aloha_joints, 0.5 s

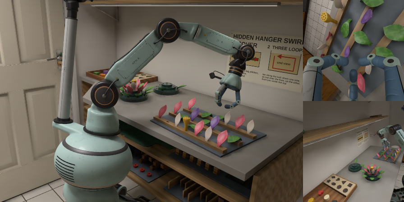R joints 52 32 73 -8 92 -35, 245 -419 110, -45 13 -89, 85 -26 -47, 24, tips 0 -20 133, 17 10 133, -17 10 132. Torso joints 167. Base. Camera -830 -818 499, 77 55 -32, 59 -81 2
[0.905, 0.551, 1.266, -0.133, 1.597, -0.607, 0.17, 0.000, -0.020, 0.133, 0.017, 0.010, 0.133, -0.017, 0.010, 0.132, 0.167, 0.000, 0.000, 0.000]

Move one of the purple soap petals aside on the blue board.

[0.935, 0.558, 1.316, -0.143, 1.540, -0.633, 0.17, 0.000, -0.020, 0.133, 0.018, 0.010, 0.132, -0.018, 0.010, 0.132, 0.167, 0.000, 0.000, 0.000]
